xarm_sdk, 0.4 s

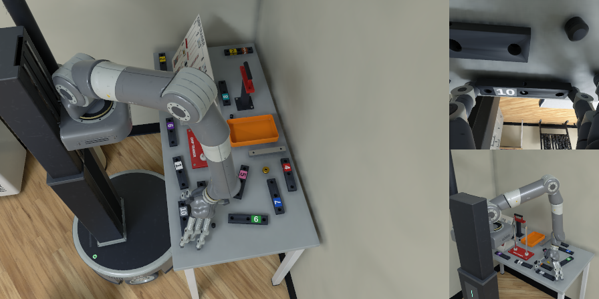R 283 -272 766, -50 3 -87, -5 -100 0, 143, tips 0 -84 177, 30 111 167, 0 82 179, -30 100 173. Base. Camera 276 -771 1981, 15 53 -84, 97 -23 3
arm.set_servo_cartesian([282.7, -272.5, 765.8, -179.7, 30.0, -2.5])
arm.set_gripper_position(796)
arm.move_thumb(0.0, -84.3, 176.6)
arm.move_index(30.3, 111.0, 167.1)
arm.move_middle(0.0, 81.7, 179.2)
arm.move_ring(-30.3, 100.4, 173.1)
base.move(0.0, 0.0, 0.0)

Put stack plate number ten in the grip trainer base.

arm.set_servo_cartesian([296.0, -238.4, 842.8, -178.7, 30.2, -2.0])
arm.set_gripper_position(713)
arm.move_thumb(0.0, -47.6, 180.7)
arm.move_index(30.3, 98.1, 174.6)
arm.move_middle(0.0, 24.2, 179.2)
arm.move_ring(-30.3, 95.6, 175.9)
